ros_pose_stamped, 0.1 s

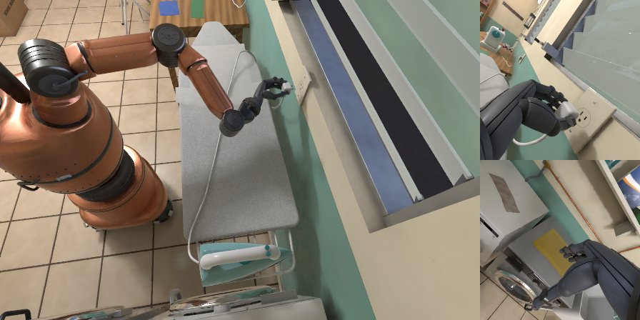R 489 77 1234, 0 0 -100, 100 0 0, 81, tips 13 -10 103, 18 89 104, 3 90 105, -11 90 102. L 70 832 1082, -1 100 1, 100 1 -8, 23, tips 13 -20 104, 19 -56 105, 4 -56 105, -10 -55 102. Camera 600 586 1628, -46 10 -88, 15 99 4
right_pose: {position: {x: 0.4894, y: 0.0765, z: 1.2338}, orientation: {x: 0.707, y: 0.707, z: 0.000, w: 0.000}}
right_gripper: {position: 0.0806}
right_thumb: {thumb_x: 0.0125, thumb_y: -0.0103, thumb_z: 0.1033}
right_index: {index_x: 0.0178, index_y: 0.0890, index_z: 0.1043}
right_middle: {middle_x: 0.0033, middle_y: 0.0896, middle_z: 0.1053}
right_ring: {ring_x: -0.0106, ring_y: 0.0899, ring_z: 0.1022}
left_pose: {position: {x: 0.0701, y: 0.8323, z: 1.0822}, orientation: {x: -0.515, y: -0.478, z: -0.479, w: 0.526}}
left_gripper: {position: 0.0234}
left_thumb: {thumb_x: 0.0128, thumb_y: -0.0197, thumb_z: 0.1044}
left_index: {index_x: 0.0194, index_y: -0.0557, index_z: 0.1051}
left_middle: {middle_x: 0.0037, middle_y: -0.0557, middle_z: 0.1048}
left_ring: {ring_x: -0.0103, ring_y: -0.0555, ring_z: 0.1018}

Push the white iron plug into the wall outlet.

right_pose: {position: {x: 0.4896, y: 0.0763, z: 1.2336}, orientation: {x: 0.707, y: 0.707, z: 0.000, w: 0.000}}
left_pose: {position: {x: 0.0697, y: 0.8361, z: 1.0828}, orientation: {x: -0.514, y: -0.480, z: -0.481, w: 0.524}}
left_gripper: {position: 0.0087}
left_thumb: {thumb_x: 0.0176, thumb_y: -0.0617, thumb_z: 0.0823}
left_index: {index_x: 0.0165, index_y: -0.0308, index_z: 0.0941}
left_middle: {middle_x: 0.0040, middle_y: -0.0421, middle_z: 0.0991}
left_ring: {ring_x: -0.0098, ring_y: -0.0498, ring_z: 0.1001}
